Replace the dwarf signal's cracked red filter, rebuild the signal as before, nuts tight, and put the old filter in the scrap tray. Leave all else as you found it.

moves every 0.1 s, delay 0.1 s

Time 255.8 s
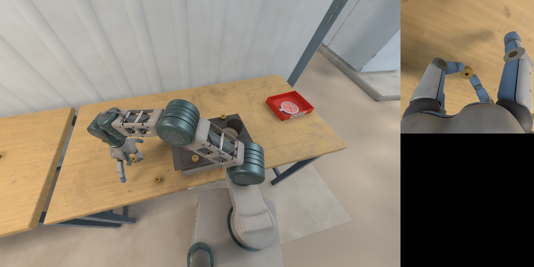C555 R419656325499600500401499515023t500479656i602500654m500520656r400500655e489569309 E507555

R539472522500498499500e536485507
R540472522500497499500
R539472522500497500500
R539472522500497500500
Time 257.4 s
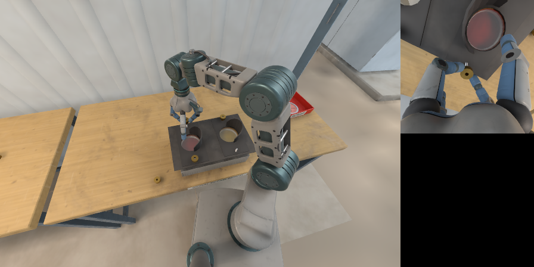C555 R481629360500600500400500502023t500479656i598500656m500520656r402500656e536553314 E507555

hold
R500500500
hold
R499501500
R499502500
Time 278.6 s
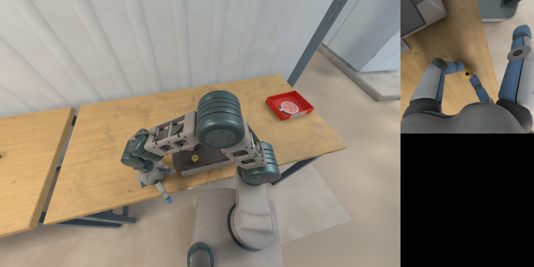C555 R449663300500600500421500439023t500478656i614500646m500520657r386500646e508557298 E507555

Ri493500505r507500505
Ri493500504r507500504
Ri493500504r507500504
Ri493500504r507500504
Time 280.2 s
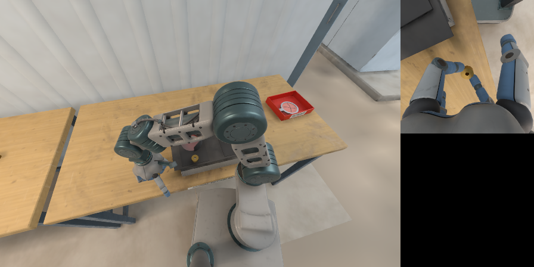C555 R452642301499600500420500440023t500478656i598500656m500520657r402500656e521550299 E507555

R513449503500501500500
R515452504
R521460506
R529470508500501499500
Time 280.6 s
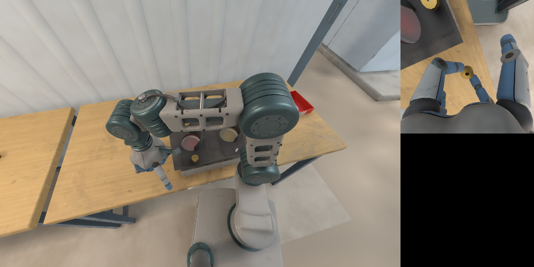C555 R459622303499600500419499441023t500479656i598500656m500520657r402500656e532547298 E507555

R538483511500502499500
R546493513500502499500
R549498514500502499500
R551499514500502500500
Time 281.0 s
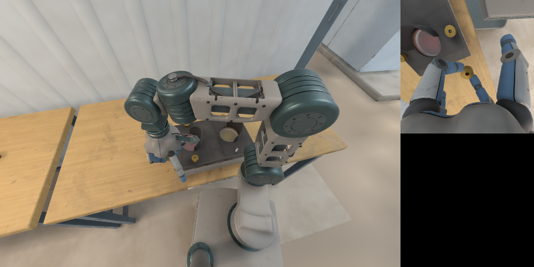C555 R473616307499600500418500443023t500479656i598500656m500520657r402500656e545545298 E507555

R551500514500502500500
R551500514500502499500
R550500514500503499500
R550500514500503499500
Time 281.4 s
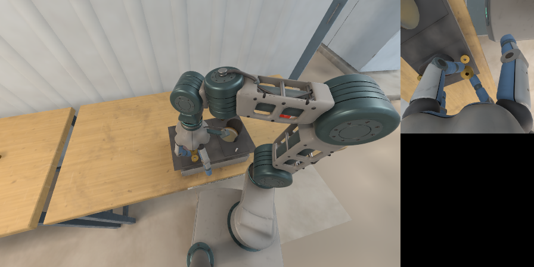C555 R497616314499600500416499445023t500479656i598500656m500520657r402500656e569546291 E507555

R550501514500502499500
R550505514500502499500
R548511513500502499500
R547516513500502499500
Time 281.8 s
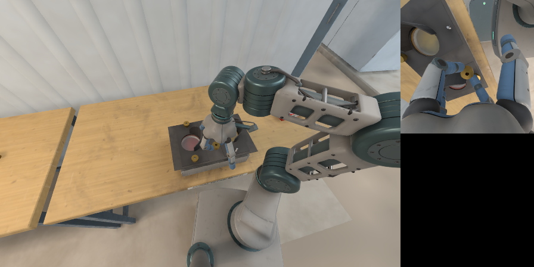C555 R519617320499600500414499448023t500479656i598500656m500520657r402500656e581547280 E507555

R545520513500503500500
R542521512
R529520508
R514518504501501499500e500496498
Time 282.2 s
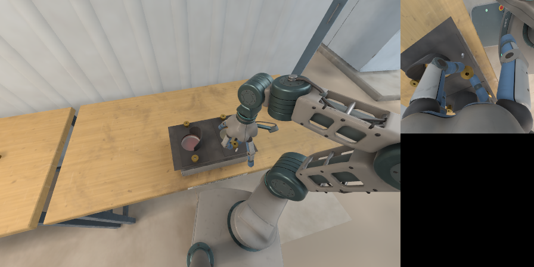C555 R537626325499600500413499451023t500478656i598500656m500520657r402500656e584548271 E507555

R504511502
hold
hold
hold
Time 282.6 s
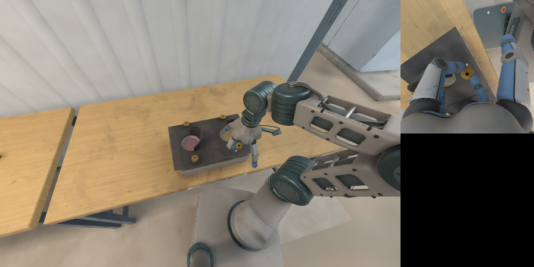C555 R539630325500600500413500451023t500479656i598500656m500520657r402500656e584547271 E507555

hold
R499501499
R498503499
R499504500
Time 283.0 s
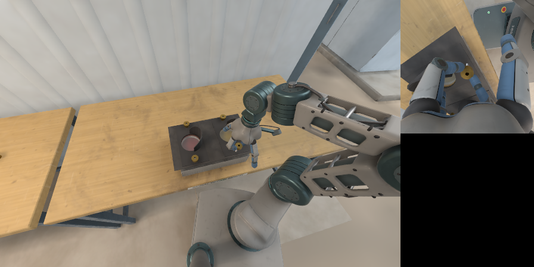C555 R539630325500600500413500451023t500479656i598500656m500520657r402500656e584547272 E507555

R500505500
R500505500
R500505500
R500505500
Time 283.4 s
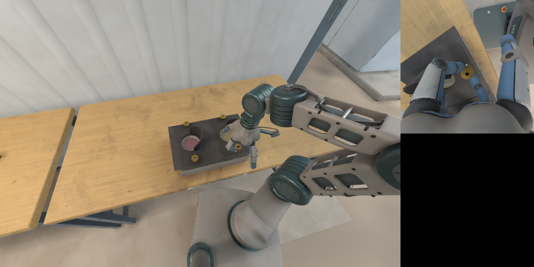C555 R539632325500600500413500451023t500479656i598500656m500520657r402500656e584547272 E507555

R500505500
R500505500
R500505500
R500505500
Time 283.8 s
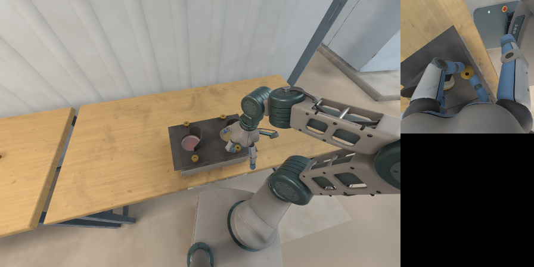C555 R539635325500600500413500451023t500478656i598500656m500520657r402500656e583547273 E507555

R500505500
R500500500
hold
hold
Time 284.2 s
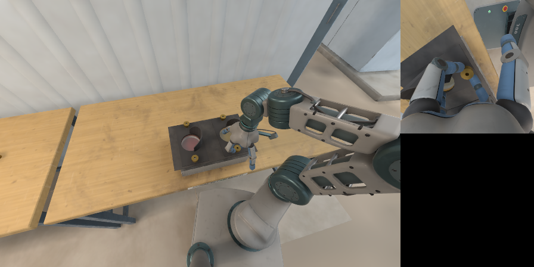C555 R539635325500600500413500451023t500479656i598500656m500520657r402500656e583547273 E507555

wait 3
Rt500509496m500487494
Rt500504498m500494497
Rt500499500m500501500
R501501499499500499500t500497500m500503500
Rt500496500m500504500
R499501498500500500500t500488500i510500495m500513500r490500495
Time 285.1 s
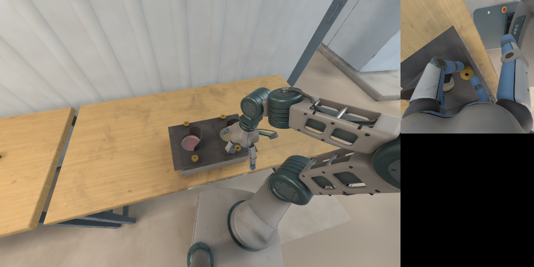C555 R539635325501600500413500451028t500476656i598500656m500523657r402500656e583547273 E507555

R491500485t500491501i515500491r485500491
R483500471t500493501i518500488r485500491e512500500
R479500473i514500490r488500492e507497504
R477500483i511500491r489500491
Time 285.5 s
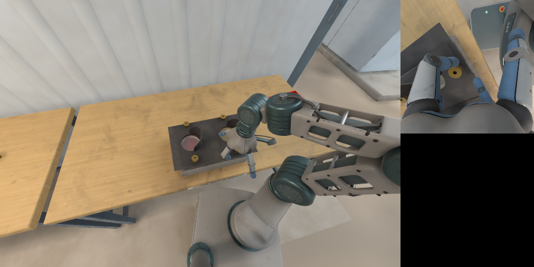C555 R533636317501600500412501452053t500462658i615500645m500534657r387500647e586547274 E507555

R479500501t500504499i508500493
R484500515t500503500r494500495
R494500526i503500497r495500495
R504501531t500496502m500500501
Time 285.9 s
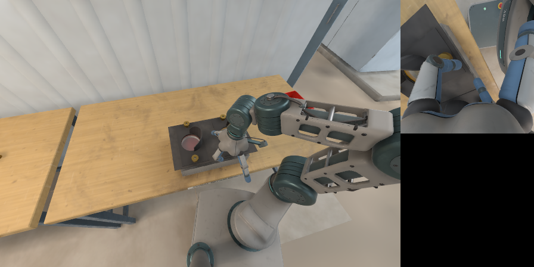C555 R527635320500600500413500451042t500474655i623500639m500535657r378500640e581546279 E507555

R515501526t500491503
R523502516t500487503
R523502500t500487503
R517501486t500491502
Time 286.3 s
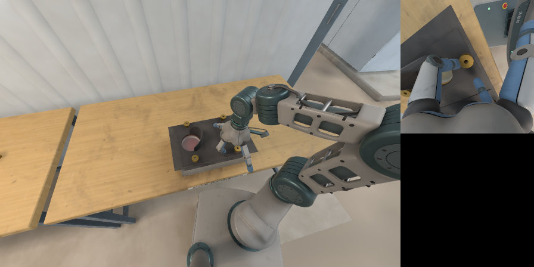C555 R534636326500600500413500451052t500464658i623500638m500535658r376500638e580545277 E507555

R506500477t500499501
R496500473t500503500
R487500477t500505499
R480500486t500507498
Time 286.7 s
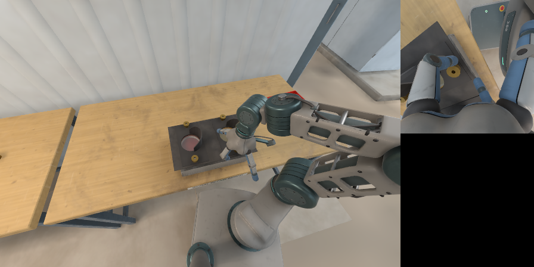C555 R534636317500600500412500452057t500460659i624500638m500535658r376500638e585546273 E507555

R479500501t500508498
R484500515t500505498
R493500526t500502499
R503500531t500497501
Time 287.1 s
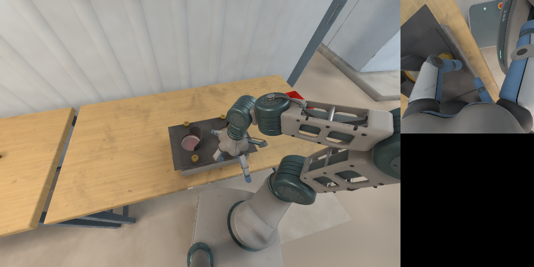C555 R527636320500600500413500452042t500474654i624500638m500535658r376500638e581546279 E507555

R515501527t500492503
R522502517t500489504
R523502500t500487504
R517501486t500490502
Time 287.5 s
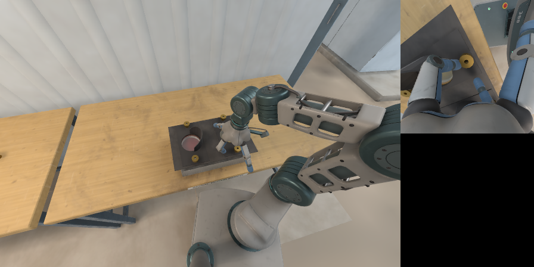C555 R534636326500600500413500451050t500466658i624500638m500535658r376500638e580545277 E507555

R505500476t500495501
R495500473t500501500
R487500478
R481500486t500507499
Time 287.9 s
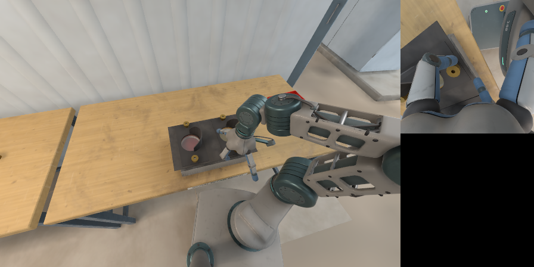C555 R533636316500600500412501452057t500459659i624500638m500535658r376500638e586547274 E507555

R480500501t500508498
R483500515t500507498
R491500527
R503501532
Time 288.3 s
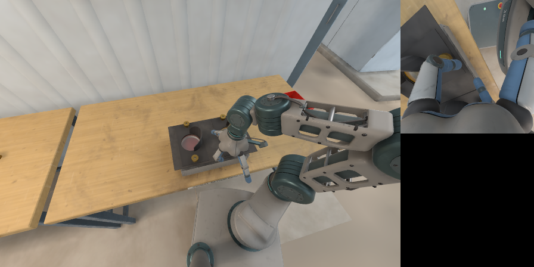C555 R527636320500600500412500452042t500474655i624500638m500535658r376500638e581546279 E507555

R515501527t500492503
R522502516t500489504
R523502500t500487504
R518501486t500490502
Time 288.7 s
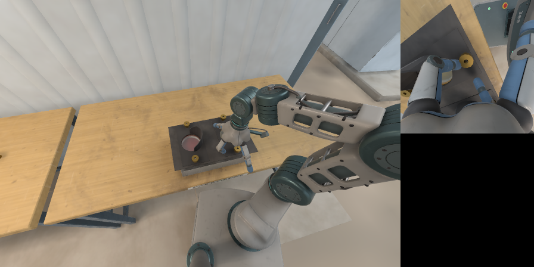C555 R534636326500600500413500451050t500466658i624500638m500535658r376500638e580546277 E507555

R506500475t500494501
R495500471
R485500476t500502500
R480500485t500504499e497498509
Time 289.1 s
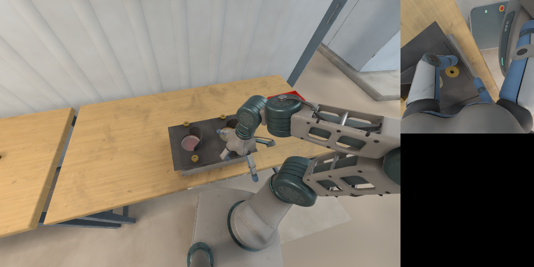C555 R533636316500600501413500451057t500459659i624500638m500535658r376500638e587547274 E507555

R480500501t500505499
R485500516t500505499
R495500529t500504499
R505501535
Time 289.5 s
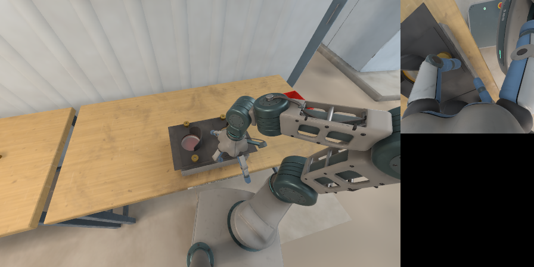C555 R527636320500600500413500451044t500472655i624500638m500535658r376500638e581545279 E507555

R518502529t500493502
R525502517t500490503
R523500500t500490503
R516500488
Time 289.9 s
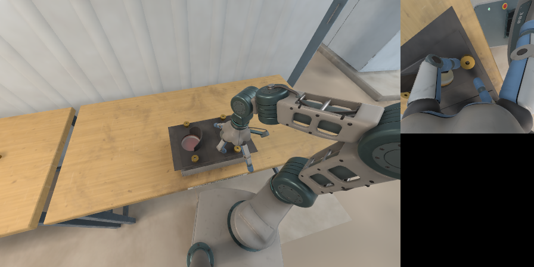C555 R534636327500600500413500451052t500464658i624500638m500535658r376500638e580545277 E507555

R509500488t500501500
hold
hold
hold
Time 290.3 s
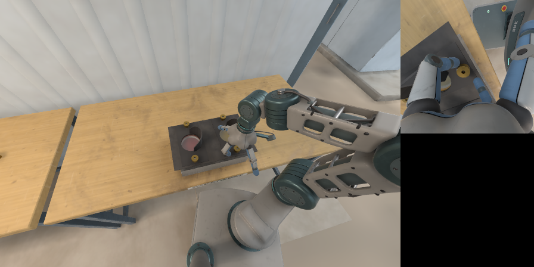C555 R537636324500600500413500451051t500465658i624500638m500535658r376500638e582546274 E507555

hold
R496500486
R490500473
R484500472
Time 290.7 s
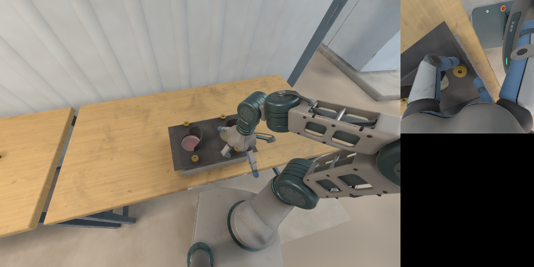C555 R535636318500600500412500452055t500461659i624500638m500535658r376500638e585546273 E507555

R478500483t500506499
R479500501t500505499
R485500516t500501500
R496500527t500499500
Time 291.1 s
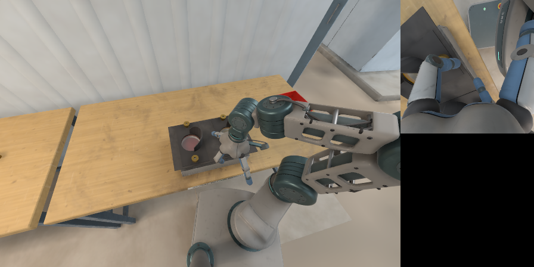C555 R527636317501600500413500451047t500469657i624500638m500535658r376500638e582546278 E507555

R506501533
R518501528t500492502
R525501516t500489503
R523501499t500491502
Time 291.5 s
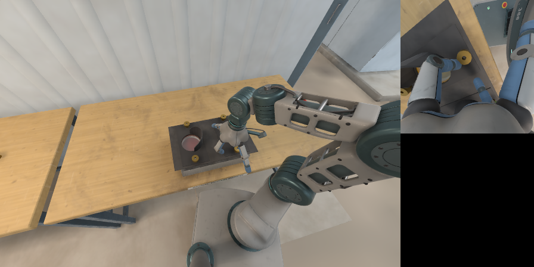C555 R531636327500600499413500451049t500467657i624500638m500535658r376500638e578545279 E507555

R515500485t500498500
R504500473t500502500
R494500468t500503499
R484500474t500504499
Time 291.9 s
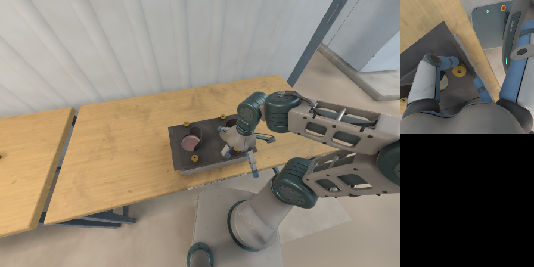C555 R535636320500600500413500452055t500461658i624500638m500535658r376500638e584546274 E507555

R478500485t500505499
R479500501t500504499
R485500515t500501500
R496500527
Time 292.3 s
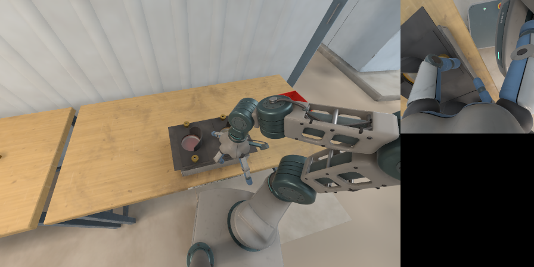C555 R527636317501600500413500451047t500469656i624500638m500535658r376500638e582546279 E507555

R506500533t500496501
R518501529t500492502
R525502517t500490503
R523501499t500491503
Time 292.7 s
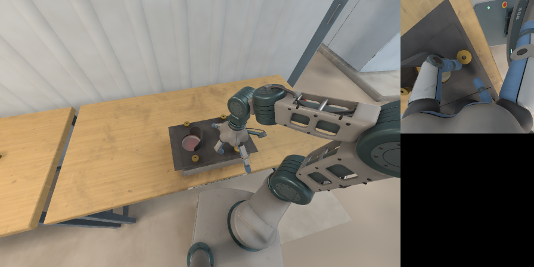C555 R532636328500600499413500451050t500466657i624500638m500535658r376500638e578545279 E507555

R515500484t500498501
R504499473t500502500
R495500469t500503499
R485500474e508500501
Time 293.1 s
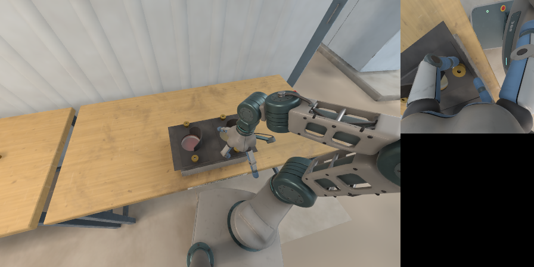C555 R535636318500600500412500452055t500461659i624500638m500535658r376500638e586547273 E507555

R477500484t500506498
R479500501
R485500517t500501500
R496500528t500499500
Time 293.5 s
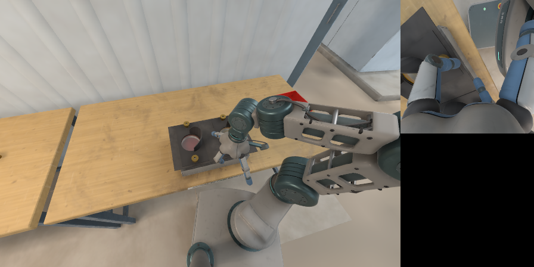C555 R527636317501600500413500451047t500469656i624500638m500535658r376500638e582546278 E507555

R506500532
R517501529t500491503
R524502518t500489504
R523501499t500490503
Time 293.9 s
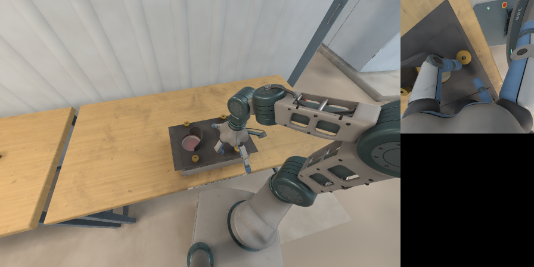C555 R532636327500600499413500451051t500465658i624500638m500535658r376500638e578545279 E507555

R516500487501498500500t500498501
R510500489500488500500t500502499
R508500498500477500500
R506500503500471500500
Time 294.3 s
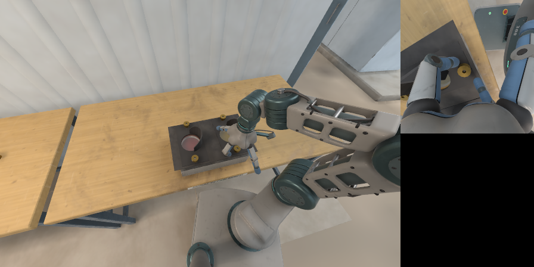C555 R537636324500600500419500441052t500464658i624500638m500535658r376500638e582546275 E507555

R505499503500473500500t500507500m500493500
R503499502500483500500t500512500m500487500
R501500501t500512500m500487500
Rt500507499m500494499
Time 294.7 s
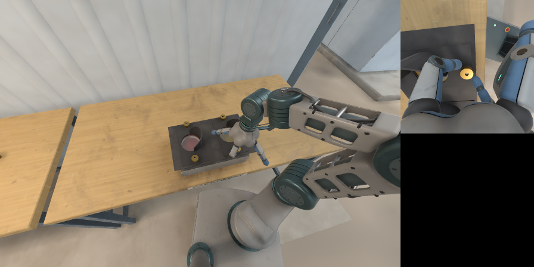C555 R539636325500600500442500419031t500475658i624500638m500525658r376500638e582546273 E507555

Rt500510496i498500502m500484493r501500501
Rt500522487i495500504m500467479r504500504
Rt500533478i493500506m500453462r507500506
Rt500534476i493500505m500452458r507500506
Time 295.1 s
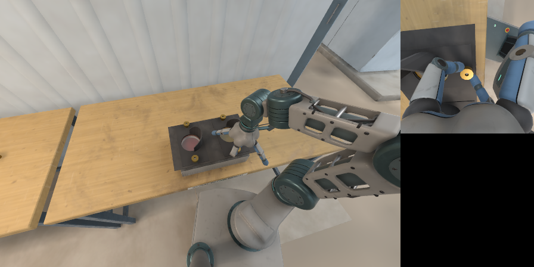C555 R539636325500600500441500419023t500478656i621500641m500521656r378500640e582546273 E507555

Ri493500505m500453459r507500506
Ri493500505r507500505
Ri493500505r507500505
Rt500533478i493500505r506500504
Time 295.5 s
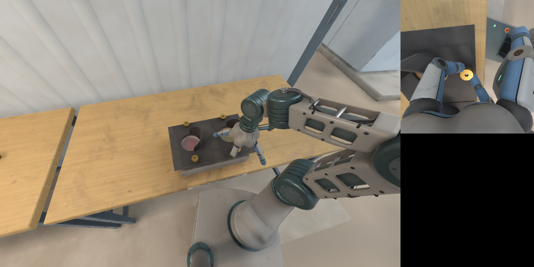C555 R539637325500600500441500419022t500479655i612500648m500520656r388500648e582546273 E507555

Ri493500504r507500505
Ri493500504r507500504
Ri492500504r505500503
Rr501500500
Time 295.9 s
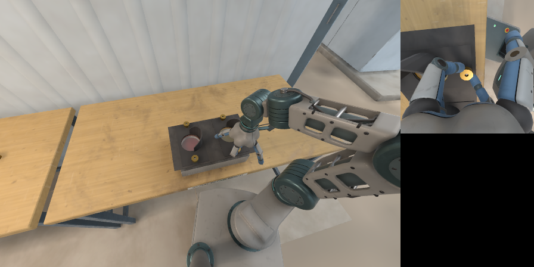C555 R539637325500600500441500419022t500479656i605500652m500520656r394500652e582546273 E507555

R498498501500506500500i495500503r502500501
R498498501500513500500i496500502r503500502
R498498501501517500500
R498498502501517500500
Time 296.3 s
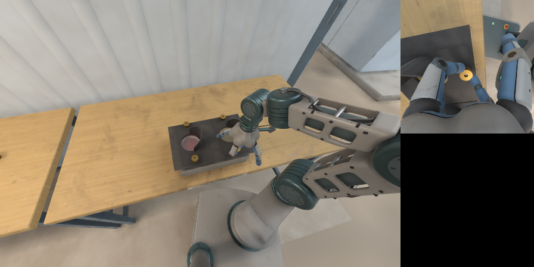C555 R539637325500600499432499427021t500481655i599500655m500520656r397500654e582546274 E507555

R497498502501517500500t500531479i499500501m500453459r500500499
R497499503501518500500
R497499503501518501500
R497498503501517501500r504500502
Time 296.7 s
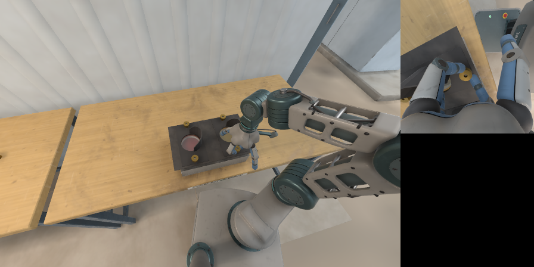C555 R539637325501600499416500445020t500481655i598500656m500520656r398500654e582546274 E507555

R498498503501517500500
R498499504500518500500
R498499504500518500500
R498498504501517501500
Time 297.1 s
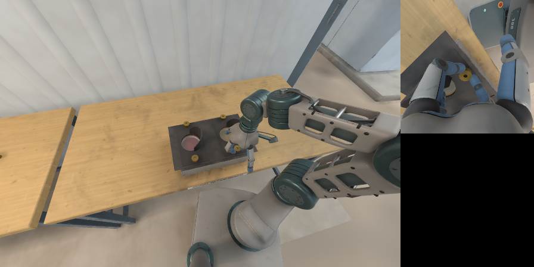C555 R539637324501600499405500469020t500481655i597500656m500520656r402500656e582546274 E507555

R498498504501511501500
hold
R499499505501502500500
R499499505501502500500
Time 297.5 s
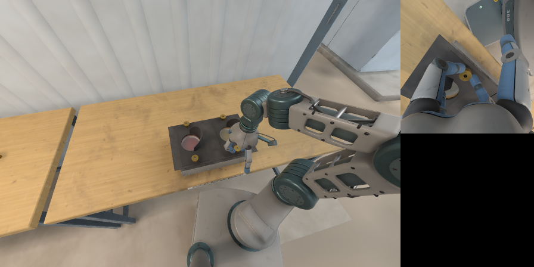C555 R539637324500600499403500477020t500481655i597500656m500520656r402500656e582546274 E507555

hold
R500500501500500500500
hold
hold
